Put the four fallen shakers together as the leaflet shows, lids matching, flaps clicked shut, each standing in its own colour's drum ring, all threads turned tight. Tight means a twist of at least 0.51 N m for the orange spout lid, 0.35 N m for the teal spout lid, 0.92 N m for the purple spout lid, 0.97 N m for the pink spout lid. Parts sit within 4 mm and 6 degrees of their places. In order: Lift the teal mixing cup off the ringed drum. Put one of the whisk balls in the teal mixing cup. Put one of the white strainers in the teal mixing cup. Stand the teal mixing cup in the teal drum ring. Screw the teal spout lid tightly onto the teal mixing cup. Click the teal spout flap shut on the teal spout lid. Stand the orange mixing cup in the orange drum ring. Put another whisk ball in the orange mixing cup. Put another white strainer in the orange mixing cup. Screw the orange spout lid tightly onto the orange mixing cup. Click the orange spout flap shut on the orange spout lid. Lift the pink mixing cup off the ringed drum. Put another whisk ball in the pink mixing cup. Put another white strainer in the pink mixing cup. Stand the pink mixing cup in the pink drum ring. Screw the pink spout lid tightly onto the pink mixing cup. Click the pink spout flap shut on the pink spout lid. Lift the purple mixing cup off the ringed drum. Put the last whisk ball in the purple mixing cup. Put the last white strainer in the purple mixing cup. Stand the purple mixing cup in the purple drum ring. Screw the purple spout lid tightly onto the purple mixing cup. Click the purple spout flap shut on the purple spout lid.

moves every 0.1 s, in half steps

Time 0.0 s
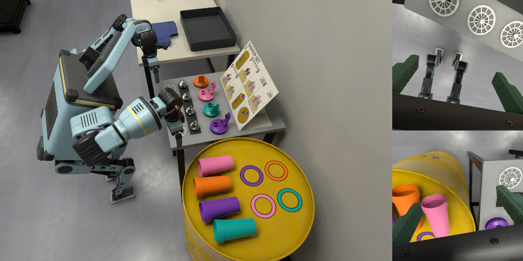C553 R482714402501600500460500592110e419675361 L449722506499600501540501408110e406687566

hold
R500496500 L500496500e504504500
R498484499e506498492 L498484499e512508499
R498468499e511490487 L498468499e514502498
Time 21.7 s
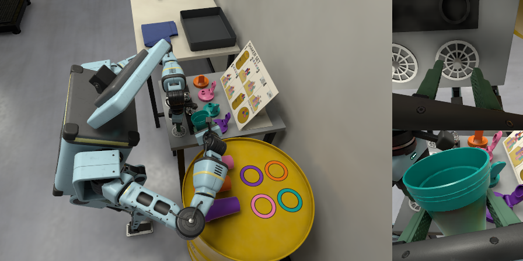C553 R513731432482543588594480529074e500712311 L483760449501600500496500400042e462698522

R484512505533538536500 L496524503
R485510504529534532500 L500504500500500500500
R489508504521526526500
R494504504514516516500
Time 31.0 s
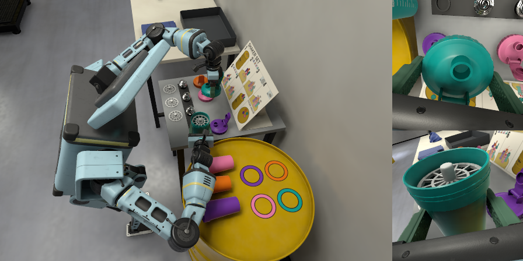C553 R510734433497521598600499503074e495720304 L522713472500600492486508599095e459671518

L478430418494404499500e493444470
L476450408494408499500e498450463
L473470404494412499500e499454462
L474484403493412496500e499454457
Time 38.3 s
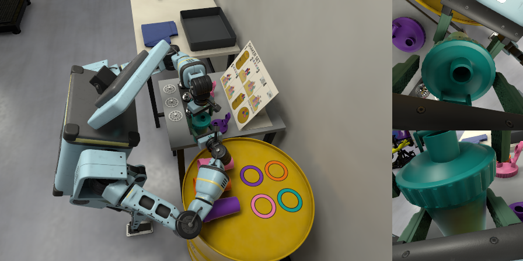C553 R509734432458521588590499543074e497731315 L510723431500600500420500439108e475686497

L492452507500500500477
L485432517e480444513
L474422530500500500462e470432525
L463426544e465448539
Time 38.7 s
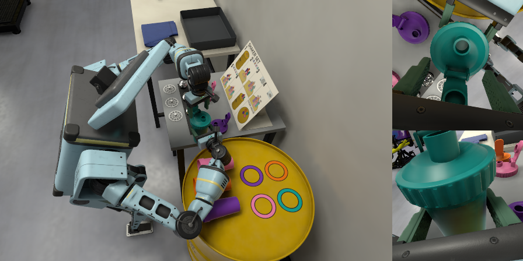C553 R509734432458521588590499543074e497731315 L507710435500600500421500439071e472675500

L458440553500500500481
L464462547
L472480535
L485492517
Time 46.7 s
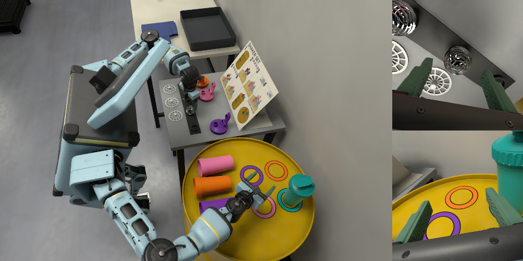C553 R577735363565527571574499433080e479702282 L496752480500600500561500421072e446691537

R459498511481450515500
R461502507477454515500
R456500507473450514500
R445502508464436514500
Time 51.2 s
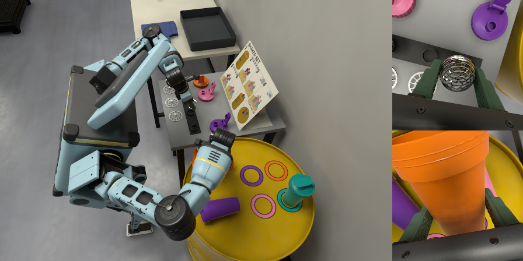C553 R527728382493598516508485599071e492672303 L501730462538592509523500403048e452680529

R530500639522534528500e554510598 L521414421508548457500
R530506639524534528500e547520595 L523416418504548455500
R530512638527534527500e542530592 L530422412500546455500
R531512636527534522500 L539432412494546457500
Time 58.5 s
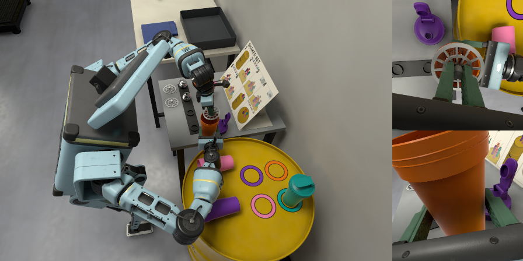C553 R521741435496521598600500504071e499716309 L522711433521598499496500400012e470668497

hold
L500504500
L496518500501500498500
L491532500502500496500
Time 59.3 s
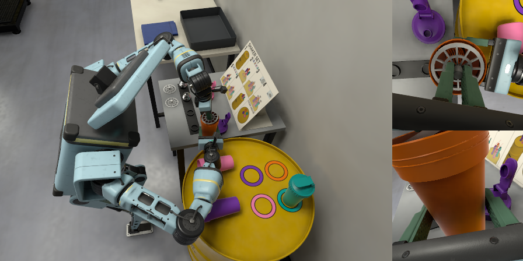C553 R521741435496521598600500504071e499716309 L521720433520598500496501400012e470671499

L500520500500500518500
L502518501502500523500
L503516499502500523500e511510477
L501512498502500519518e509504478
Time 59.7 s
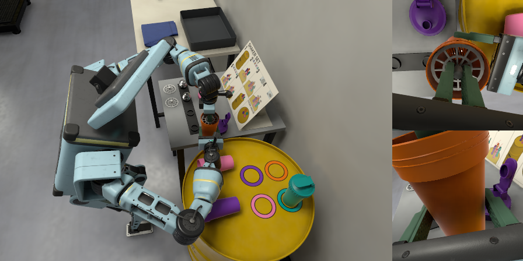C553 R521741435496521598600500504071e499716309 L521723433504600501496501400014e473674495

L500504500499500511500
hold
hold
L500496500
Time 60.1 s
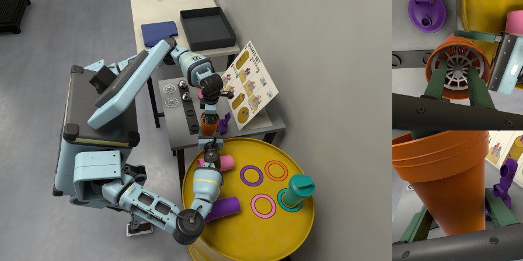C553 R521741435496521598600500504071e499716309 L521724433501600501496501400030e474675493

L500470500
L500442509500498500540
L495444551500486500540
L491466596500474500540
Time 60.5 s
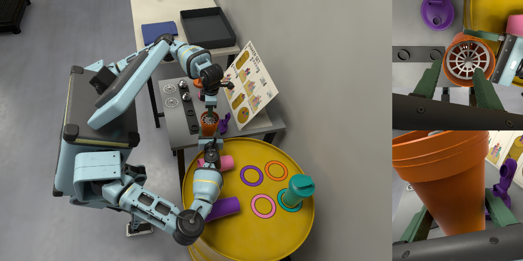C553 R521741434496521598600500504071e499716309 L520714440501600501503501400055e471671496

L489492622500460500540
L488514628500448500540e451502590
L487528627499442502534
L487532625499440502500
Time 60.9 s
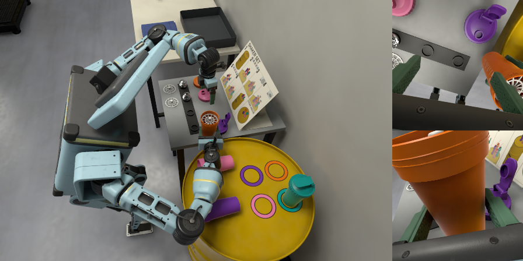C553 R521741435496521598600500504071e499716309 L518717468501600501541500409110e461672515

L487536625499440502500
L487538625500442500500
L488540624500442500500e446524560
L488542624499442502500e448520550
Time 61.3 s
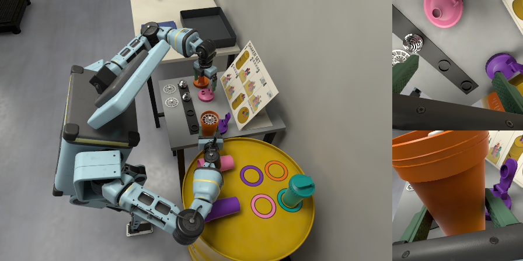C553 R521741435496521598600500504071e499716309 L515726495500600500576500435110e450677530

L491544623500442500500
L489546622500442500500
L489548622500442500500
L488552619500442500500
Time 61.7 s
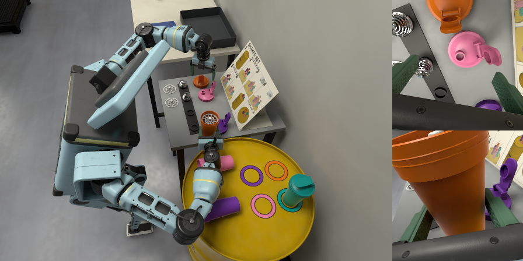C553 R521741435496521598600500504071e499716309 L513736521500600500597500474110e440683539

L490558615500448500500e469528523
L490566607500456500500e476526517
L492570579501472498500e485526513
L496568545
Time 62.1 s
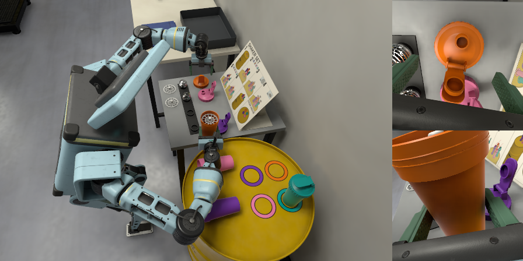C553 R521742435496521598600500504071e499716309 L511751541500600500600500502110e435690543

L497542519
L500512504
L501500498500500500500
hold
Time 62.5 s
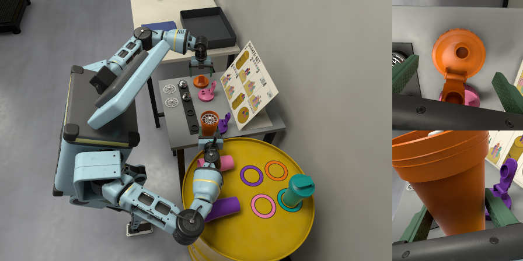C553 R521741435496521598600500504071e499716309 L511754542500600500600500502110e434692544

L502502501
L502518501
L502534501
L502542501
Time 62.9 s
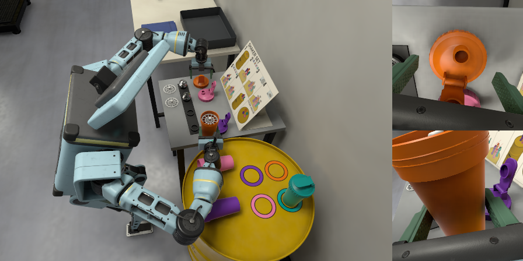C553 R521741435496521598600500504071e499716309 L511759543500600500600500501110e435693544

L502544501
L502544501
L500540500500500500460
L500524500500500500460
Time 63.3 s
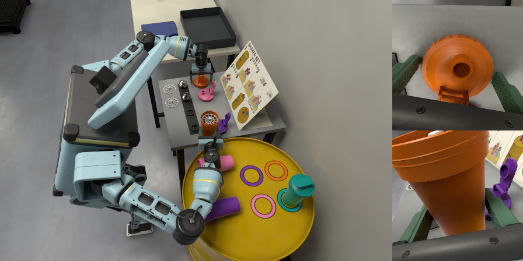C553 R521741435496521598600500504071e499716309 L511768543499600500600501501102e436697543

L500508500501500498460
L500500500501500498460
L500494500500500500490
L499464497500498500490
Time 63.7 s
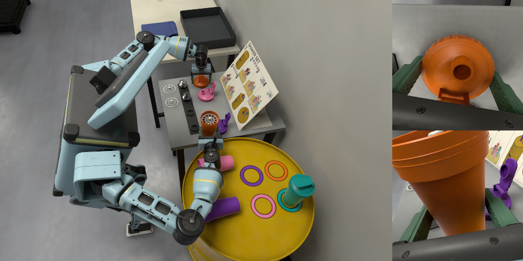C553 R521741435496521598600500504071e499716309 L511767543500600500600500501095e436697543

L501426489500492500490
L502400465499470502500e497454496
L503392439498446504500e509450491
L507404419497428505500e518452482
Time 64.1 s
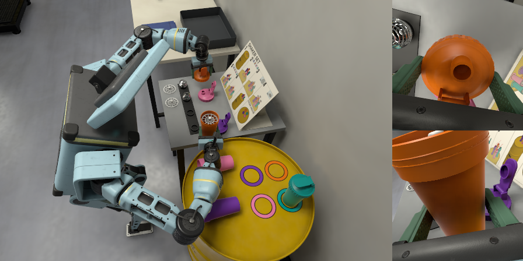C553 R521741435496521598600500504071e499716309 L512746533499600500595501530095e436689543

L507422410496416507500
L506436402496412505500
L507440394495412502500e526458475
L509452391494412504500e528456469
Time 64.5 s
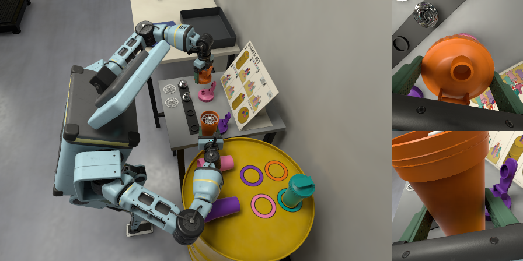C553 R521741435496521598600500504071e499716309 L513732512498600496557505582095e441680538

L510456389494412504500e529460468
L508462388494412504500e530466466
L511462387493412501500e529464463
L511464387494412499500e529462459
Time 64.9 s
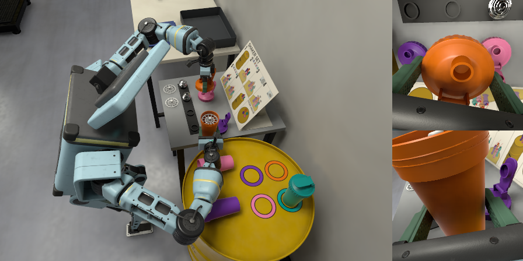C553 R521741435496521598600500504071e499716309 L516724487501600491495509600095e447672530

L513464384494412499500e527458453
L511466383494410499500e529456445
L511466383495408497500e529450436
L512468381493408496500e526448428
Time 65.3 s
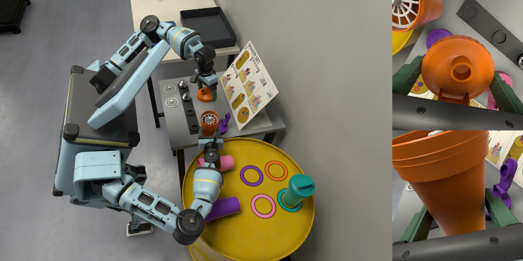C553 R521741435496521598600500504071e499716309 L518716462509599491434512574095e454662518

L514470382494408495500e526446415
L513476384495408496500e526448401
L511484387497412496500e525460399
L508508406497422496500e526480410
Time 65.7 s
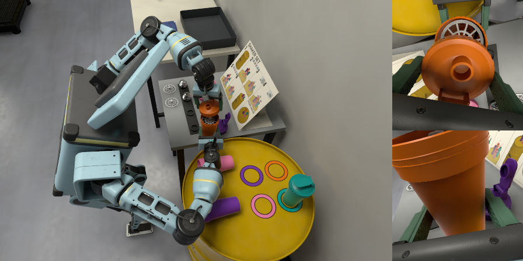C553 R521741435496521598600500504071e499716309 L521712437516599498403516518095e459651497

L507524432497438496500
L505516467499466497500
L500504491
L499500502498498499500
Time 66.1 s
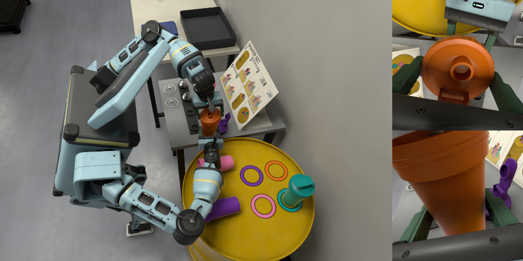C553 R521741435496521598600500504071e499716309 L521715431518598501402518496095e462650487

hold
hold
L493506510
L487512518
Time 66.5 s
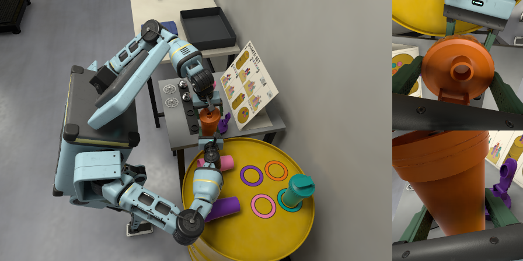C553 R521741435496521598600500504071e499716309 L520716432518598501402518496095e462650489

L491514513
L500512504
L507508499
L512504499499500502500
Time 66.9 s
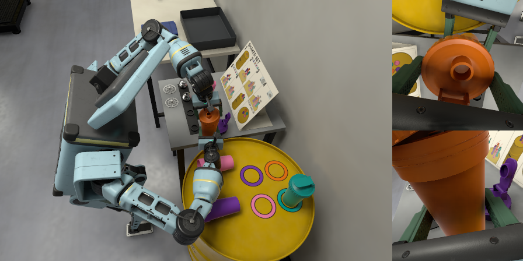C553 R521741435496521598600500504071e499716309 L521718433517598501402517496095e462651490

L508504502499500506500
L504506502499500511500
L502508501500500513500
L501510498499500515500
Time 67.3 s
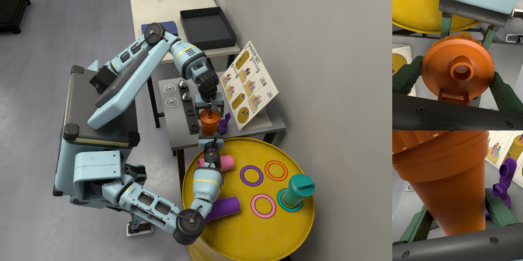C553 R521741435496521598600500504071e499716309 L521720433508600500400508496095e464654489

L500510500499500515500
L498512499500500513500
L498512499
L498510499
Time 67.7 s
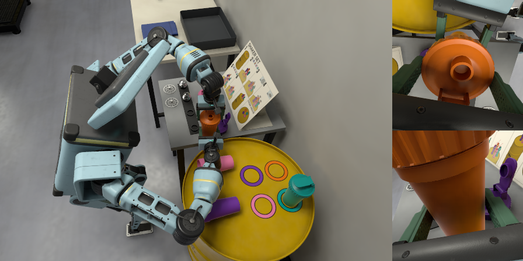C553 R521742435496521598600500504071e499716309 L521722433500600500400500496095e467657487

L499506502500500500500
L499504502
hold
hold
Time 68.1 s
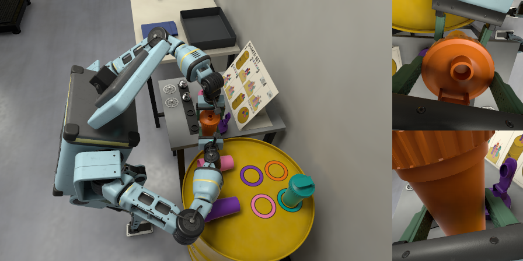C553 R521742435496521598600499504071e499716309 L521722433499600500400499495095e467657487

R497498501502496501500 L501502498499524497500
R497498501502492501500 L500504500499550497500
R497498501501490503500 L502504501499576497500
R499496502501488503500 L503504499499596497500
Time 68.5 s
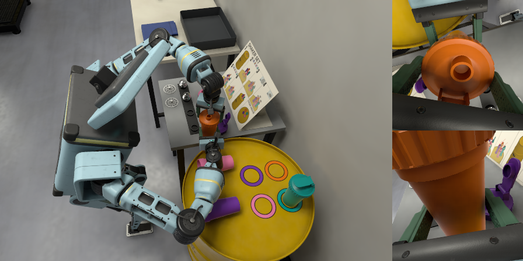C553 R521742435491522597600499510071e499717310 L521722433499600500407499537095e468660489

R498496499502486501500 L501504498501604498500
R498498499502486501500 L501504498499606497500
R497498501502486501500 L500504500499606497500e505516512
R499498502502486501500 L500504500499606497500
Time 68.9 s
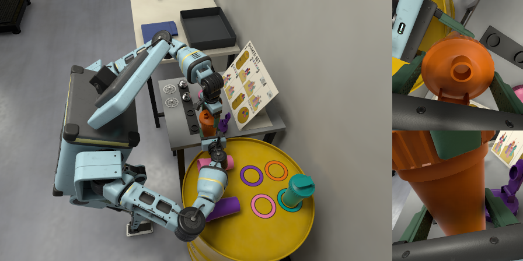C553 R521742435481521596598499520071e500718312 L521722433500600501460499592095e470664490

R498496499501486503500 L500504500498606499500
R498498499501486503500 L500504500500608500500
R500498500502488501500 L500504500501608498500
R500498500502488501500 L498506499501606498500
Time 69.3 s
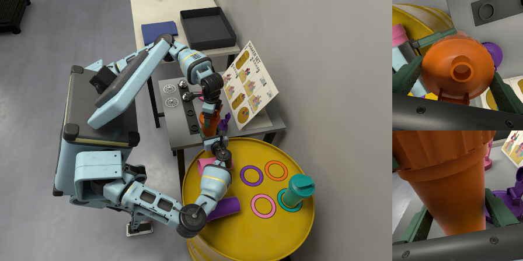C553 R520742435471521593596499530071e501719315 L521723433500600501537499593095e472669492

R500498500502486501500 L498504499500606500500
R500496500501486503500 L500504500500606500500e504516506
R500498500499488502500 L499504502500606500500
R498498499500488500500 L499504502500606500500
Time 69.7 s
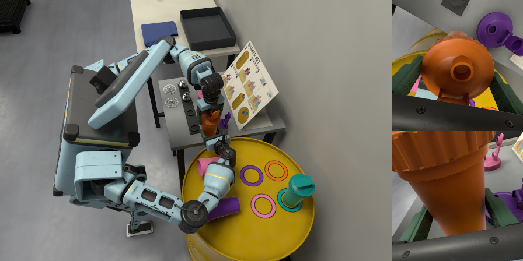C553 R520742435462522590592500539071e502720319 L521723433501600500592499540095e473672493

R498498499502486501500 L500504500500608500500
R498498499502486501500 L499504502500608500500
R500498500502486501500 L499504502500606500500e503510504
R498498499500486500500 L499504502500606500500
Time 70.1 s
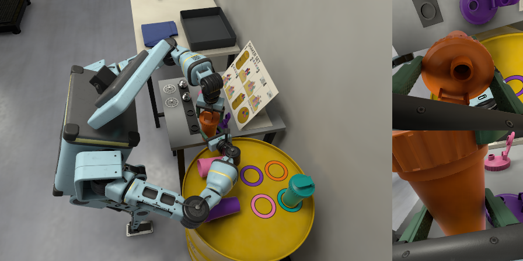C553 R520742435453521586588500548071e504720323 L521723433500600500593499463095e474676494

R498496499502486501500 L500504500502606501500
R499498497502486501500 L500506500503606499500
R500498500500486500500 L502504501501606498500
R500498500500488500500 L501504503500606500500
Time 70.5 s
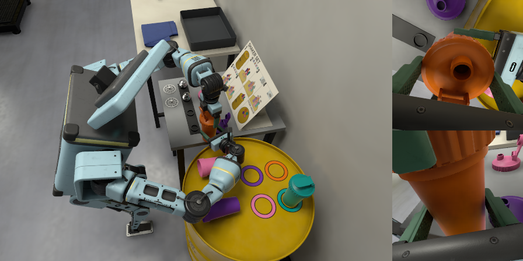C553 R520742434445521581582500557071e505720328 L521723433500600500539500408095e475679494

R498498499500486500500 L499504502500606500500
R498498499500486500500 L500504500501606498500
R498498499500488500500 L500504500501596498500e502508501
R498498499499490502500e506492521 L500504500500584500500
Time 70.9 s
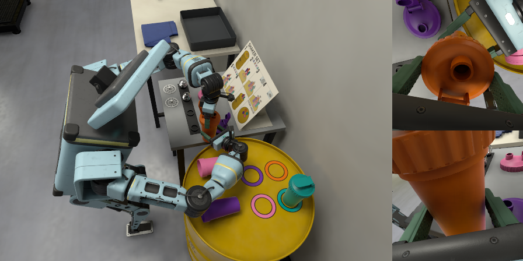C553 R520742434438522576577500563071e506720333 L521723433500600499475499403095e475681494

R498498499502492501500 L500504500500568500500
R500496500500492500500 L500504500501554498500
L500506500501540498500
R497496501501494503500 L500504500500528500500
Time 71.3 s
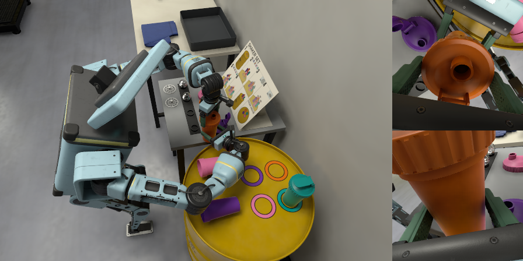C553 R520742434436522574575499566071e507719335 L521723434500600499439500421095e476682494

L498504499500518500500
L499504497
hold
hold
R498498499 L499504497500506500513
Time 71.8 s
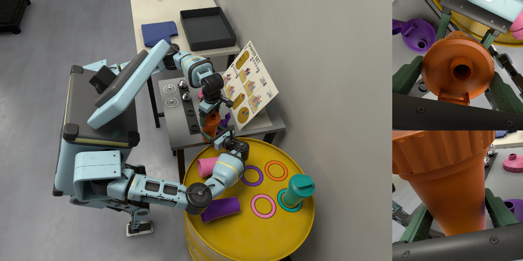C553 R520742434436521574575500566071e507719335 L521723433500600500436500423095e476682494

hold
L500502500
hold
L500494500
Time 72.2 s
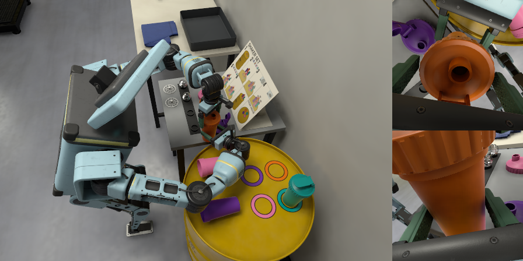C553 R520741434434521572573500568071e507719337 L521724433500600500434500425108e476683494

L497472501
L493448505500502500477
L481428515
L470420525500500500460
